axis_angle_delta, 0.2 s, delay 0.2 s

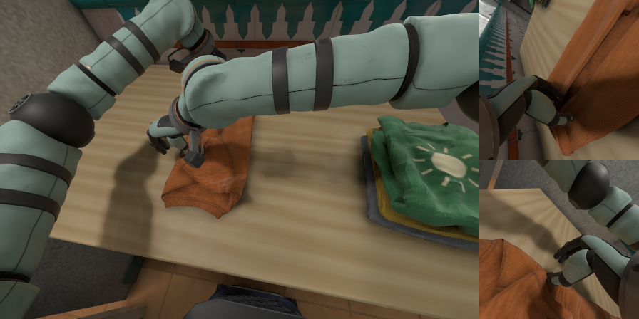R 484 217 827, 2 17 -99, 14 98 17, 30, tips 13 18 105, 18 60 106, 4 60 105. L 732 157 820, 25 20 -95, -14 98 17, 30, tips 13 -18 105, 18 -61 105, 4 -61 105. Base. Head 10 33. Camera 289 17 1126, 53 14 -83, 16 -99 -7

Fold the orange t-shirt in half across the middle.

right position: 0.0 0.9 1.5; rotation: 0.74 -0.56 -0.37 0.2; thumb: 0.0 0.0 0.0; index: 0.0 0.0 0.0; middle: 0.0 0.0 0.0
left position: -0.3 1.3 0.8; rotation: -0.93 -0.36 -0.01 5.9; gripper: 3.1; thumb: 0.0 0.0 0.0; index: 0.0 0.0 0.0; middle: 0.0 -0.1 -0.1
base: 0.0 0.0 0.0
